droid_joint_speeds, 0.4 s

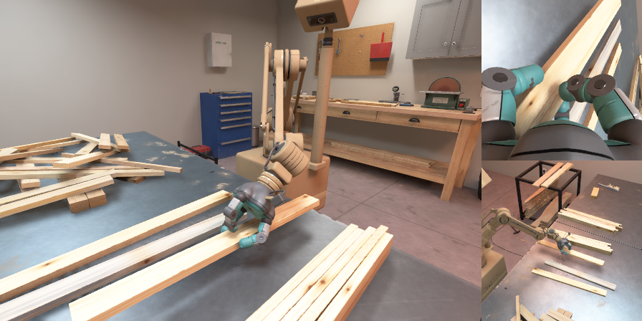R joints -45 50 133 -44 54 118, 649 446 85, 81 1 -59, 31 -86 41, 33, tips 0 -34 118, 7 4 106, -34 20 119. Torso joints 10. Camera 929 823 404, -59 -74 -32, -78 63 0

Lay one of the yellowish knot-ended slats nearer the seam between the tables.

[-0.12, 0.24, 0.11, -0.07, 0.11, 0.13, 0.86, 0.000, 0.000, 0.000, 0.000, 0.000, 0.000, 0.000, 0.000, 0.000, 0.000]
